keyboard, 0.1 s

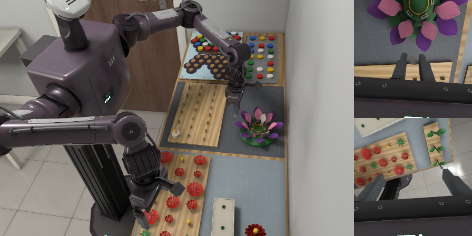R -148 813 444, 0 100 0, -40 0 -91, 110. L 141 1070 1018, 3 100 -2, -35 -1 -94, 21. Base. Camera 1191, -8 73 68, 99 11 0

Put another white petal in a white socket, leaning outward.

L> d25 r1 s11 e1 x3
